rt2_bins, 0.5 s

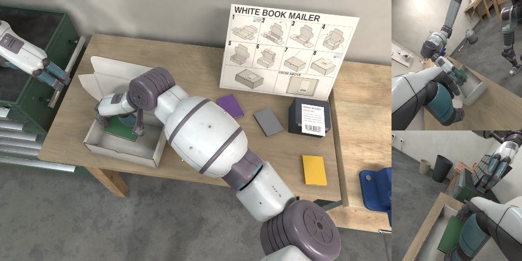R 650 46 991, 0 3 -100, 17 99 3, 94, tips 21 -1 153, 30 113 155, 6 113 154. L 703 243 1109, 17 -4 -98, 25 97 1, 37, tips 22 -29 153, 30 -87 155, 5 -87 155. Base. Camera 302 -221 1698, 46 5 -89, 15 -99 2

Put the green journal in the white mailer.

0 129 127 95 129 128 127 86 128 128 128 128 128 128 128 128 128 128 128 128 128 128 128 175 128 128 128 128 128 128 128 128 128 128 128 128
